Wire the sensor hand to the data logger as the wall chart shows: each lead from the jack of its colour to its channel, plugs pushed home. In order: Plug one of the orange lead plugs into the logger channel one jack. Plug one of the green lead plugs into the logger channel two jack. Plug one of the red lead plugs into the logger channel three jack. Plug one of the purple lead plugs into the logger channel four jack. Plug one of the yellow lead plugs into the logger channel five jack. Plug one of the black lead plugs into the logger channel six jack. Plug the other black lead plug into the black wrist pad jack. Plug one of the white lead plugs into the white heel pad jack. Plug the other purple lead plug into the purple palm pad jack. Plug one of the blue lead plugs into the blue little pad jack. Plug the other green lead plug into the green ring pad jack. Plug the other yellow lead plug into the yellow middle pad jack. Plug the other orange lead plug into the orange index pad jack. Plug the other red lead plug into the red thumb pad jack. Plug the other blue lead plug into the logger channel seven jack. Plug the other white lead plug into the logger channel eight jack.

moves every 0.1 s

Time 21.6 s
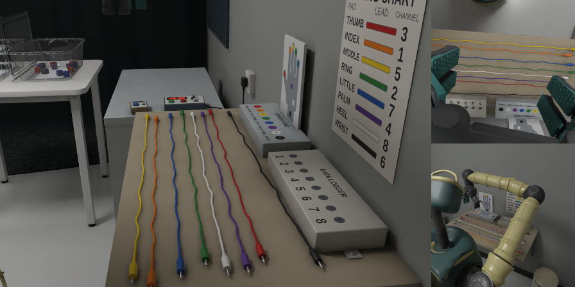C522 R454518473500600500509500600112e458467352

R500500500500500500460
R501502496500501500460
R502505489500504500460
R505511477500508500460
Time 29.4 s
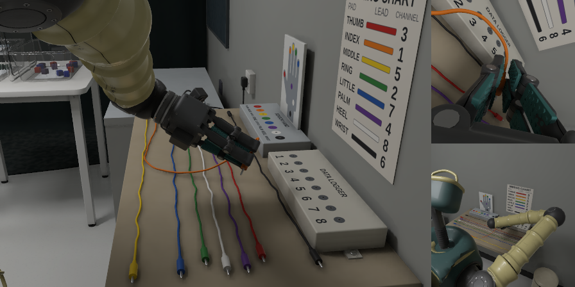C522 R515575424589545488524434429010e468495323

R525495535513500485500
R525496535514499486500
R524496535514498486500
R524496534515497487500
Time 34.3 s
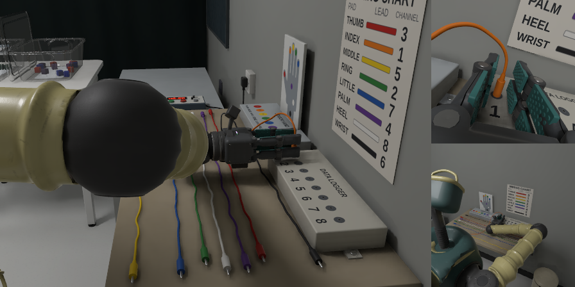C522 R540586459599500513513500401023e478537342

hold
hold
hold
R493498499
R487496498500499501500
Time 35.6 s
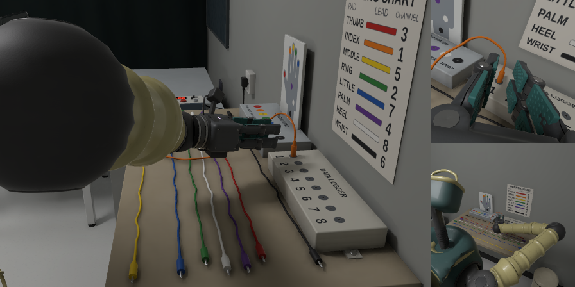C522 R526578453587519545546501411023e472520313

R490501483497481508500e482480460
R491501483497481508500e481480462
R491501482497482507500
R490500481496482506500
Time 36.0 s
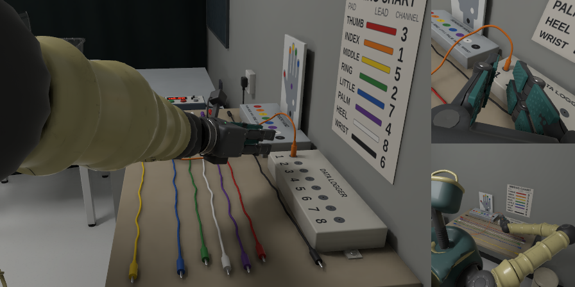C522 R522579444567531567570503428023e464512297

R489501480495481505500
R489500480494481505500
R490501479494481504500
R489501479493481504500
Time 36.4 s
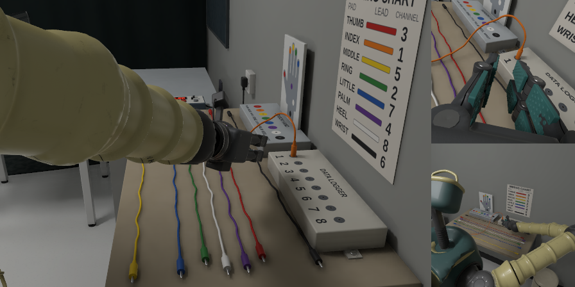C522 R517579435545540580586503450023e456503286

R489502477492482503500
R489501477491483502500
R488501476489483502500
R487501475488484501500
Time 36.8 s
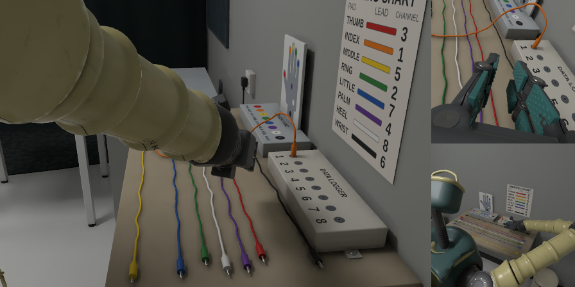C522 R512580425523552582596501473023e450491284

R487501474487485500500
R488502473486486500500e488463512
R488502474485487499500e488460517
R488502474483489499500e486455524
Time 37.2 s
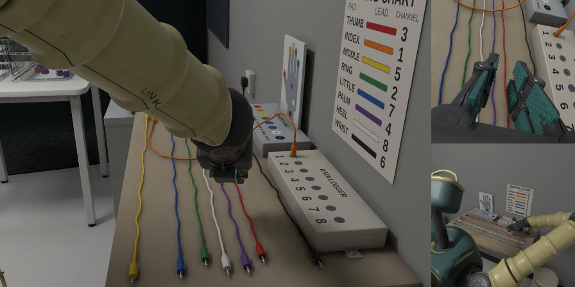C522 R506580414507567574600497493023e445475288

R487501474482491498500e484451530
R487501473481492498500
R489501474481493499500
R489502474480495499500
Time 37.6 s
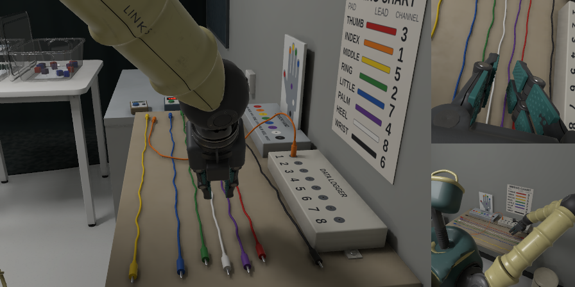C522 R501581404502582558600494505023e438456301

R489502475480496499500
R489501476479497499500
R491503477479498500500e485465560
R492506480479499500500e488473563
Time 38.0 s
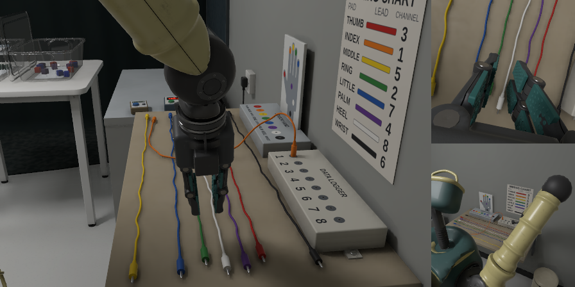C522 R497581393501594533599495512023e431439322

R495512486480500501500
R498516492481500501500
R500515497485500501500
R500511499490501500500
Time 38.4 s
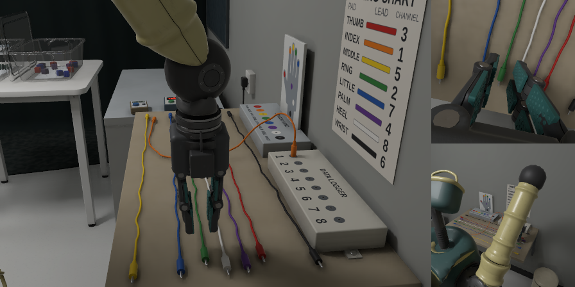C522 R495588388500600505599500513023e430435348

R500505499
R500501499498500500500
hold
hold
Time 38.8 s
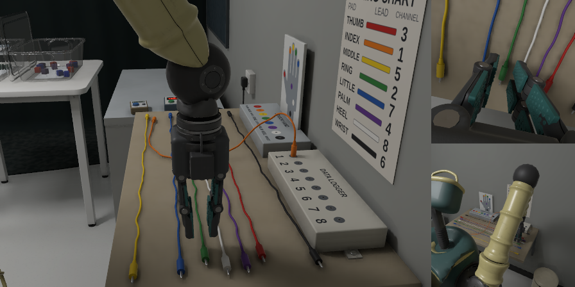C522 R495589387500600500599500513023e430435354

R501509501
R503519501500499500500
R503523501
R502520500
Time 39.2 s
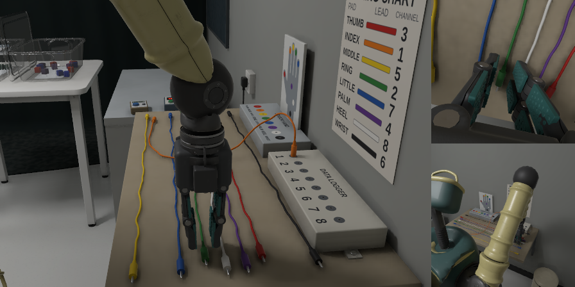C522 R496596388499600500599501514023e434439356

R500515500500500499500
R500510500
R500505500
hold
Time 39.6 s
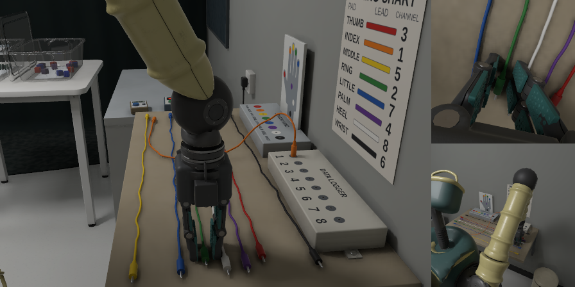C522 R496600388500600500599500514023e437441358

R500501500500500500477
hold
hold
R499501500
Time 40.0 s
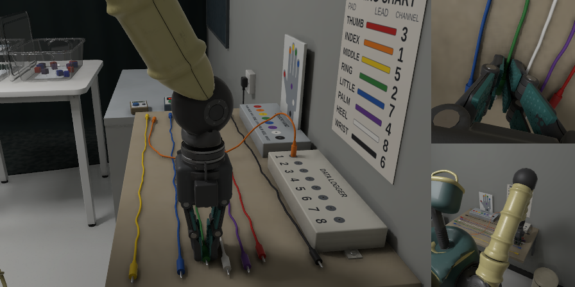C522 R496600388500600500599500514010e437441358

hold
hold
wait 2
R500495500e499498494
R500488500501500500500
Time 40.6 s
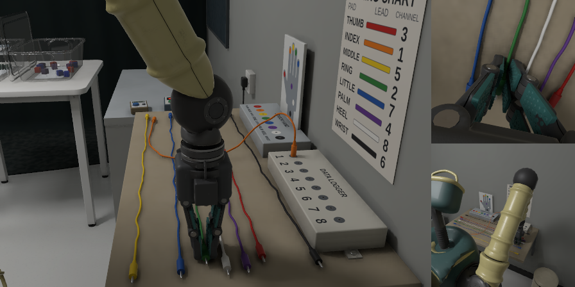C522 R496600388500600500599500514010e437441357

R500477501503502498500
R500467502506505496500
R502464504509508493500
R505468507512510492500
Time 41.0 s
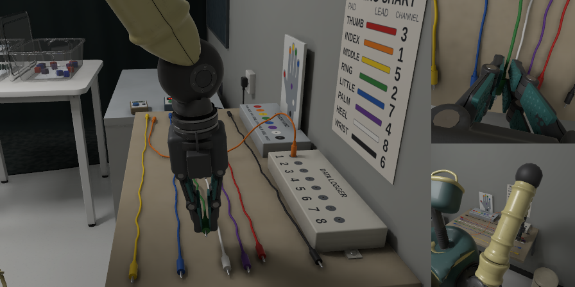C522 R496587389507599508600493507010e428433350

R510478514513511491500
R516488521513510491500
R518494525513510490500
R519496526514510490500
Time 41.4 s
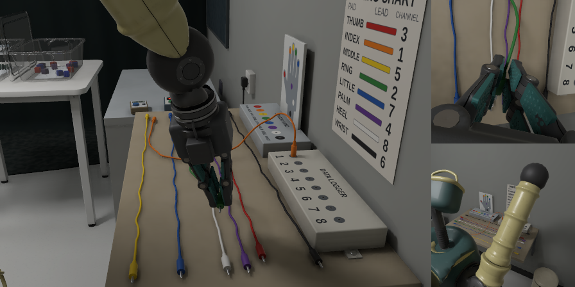C522 R502580397522594524597480489010e425431343

R519496526515510490500
R520496526515509490500
R520497527514509489500
R520497528515508489500
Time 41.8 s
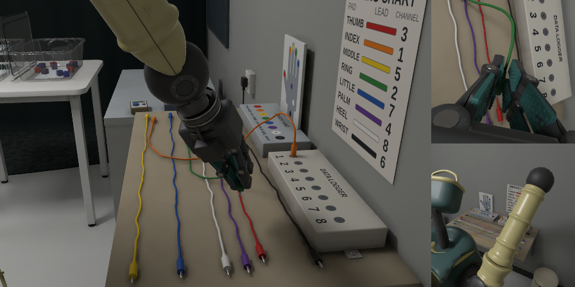C522 R512579410542581540590470468010e430436338

R519496528515508490500e520519484
R520496527516508490500e521522484
R520496527516507490500e524526484
R520497528516506491500e526531482
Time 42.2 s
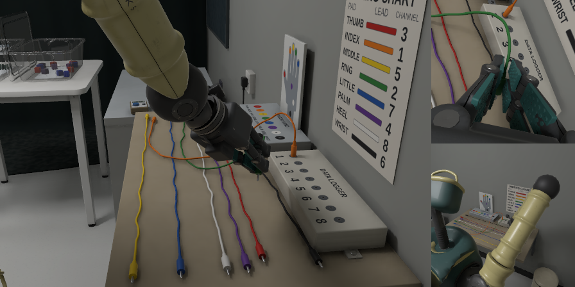C522 R520577422557564551581468451010e439445332

R520496528517506491500e528535481
R519497528517506491500e529539481
R520496528518506492500e530543482
R520496528518505492500e530547484
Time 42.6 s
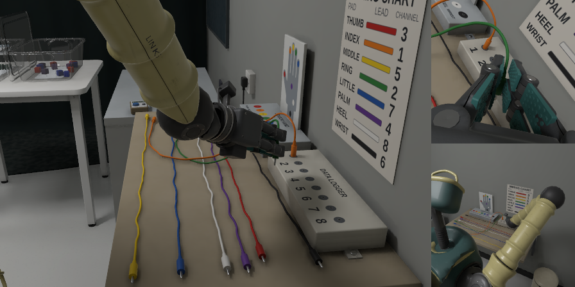C522 R529575433568543559572473436010e451460326

R520496528518505492500e529549487
R520497528518505493500e529552491
R519498527519505493500e528554494
R518500525519504493500e526555497
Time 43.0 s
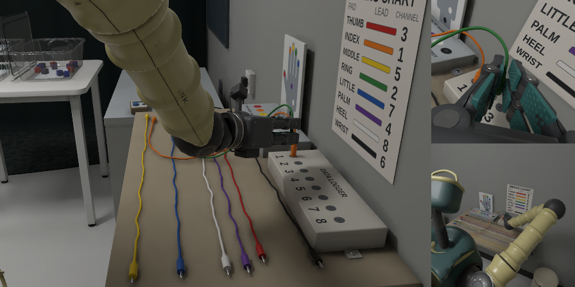C522 R536573444575523562565484426010e462480323

R513507520518504494500e523557498
R509514513517504495500
R504516506513503496500
R500513502509502497500
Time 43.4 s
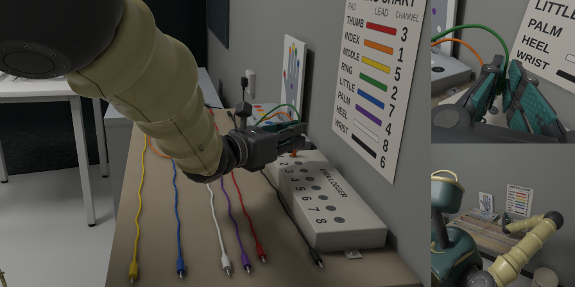C522 R541578449580503560560498420010e470502322

R498508501
R499503501
hold
hold
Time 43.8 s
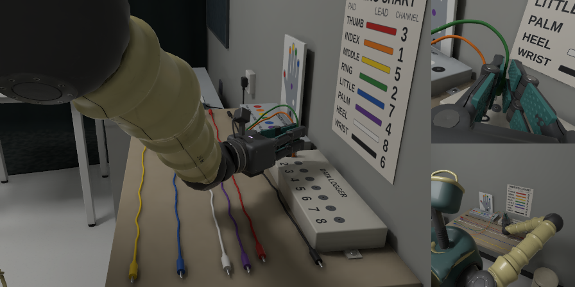C522 R541580450580500559559500420010e471506322

hold
hold
R502505499
R505509497
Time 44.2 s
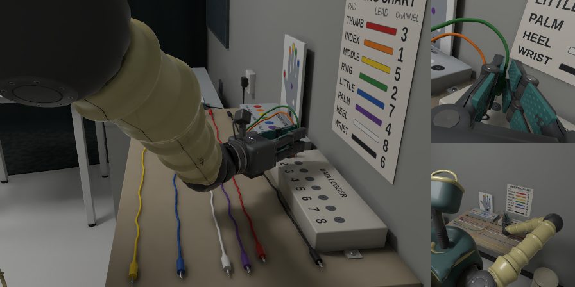C522 R541581449580500560560500420010e472507322

R504509497
R501507499
R499507500
R500508501
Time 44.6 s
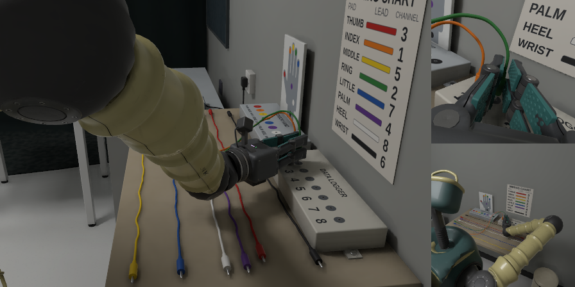C522 R542584449580500559559500420010e472510322

R500508500
R499511500
R499511500
R499511500e502505504
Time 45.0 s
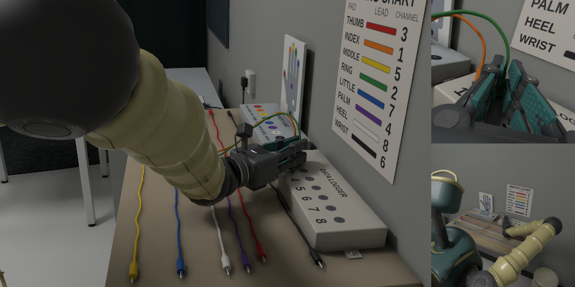C522 R542587449580499559559500420010e473513322

R499510500e501502503
Re500499501
R499502500
R499498500
